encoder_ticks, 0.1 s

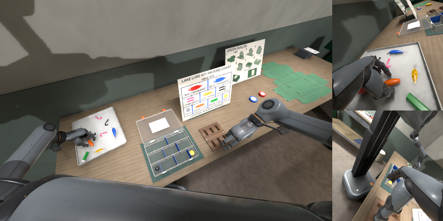R joints 33 84 -66 92 -54 73 59, 376 -300 155, -6 5 -100, -50 86 7, 96, tips 17 -13 122, 29 105 124, 6 107 125, -13 40 66. L joints -23 51 9 87 94 -58 -50, 345 501 23, -11 -24 -96, -92 38 1, 17, tips 17 -23 124, 26 -69 125, 6 -44 75, -13 -40 67. Torso joints 804. Base. Head 6 54. Camera 123 8 729, 58 6 -81, 10 -99 0
2426,2998,1300,3099,1439,2883,2722,96,17,-13,122,29,105,124,6,107,125,-13,40,66,1788,2625,2156,3034,3115,1393,1481,17,17,-23,124,26,-69,125,6,-44,75,-13,-40,67,804,0,0,2048,2116,2665

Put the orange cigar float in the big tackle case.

2427,2998,1300,3099,1438,2883,2723,96,17,-13,122,30,106,123,6,107,125,-13,40,66,1796,2620,2149,3021,3113,1396,1472,16,17,-24,124,26,-69,125,6,-44,76,-13,-40,67,804,0,0,2048,2116,2665
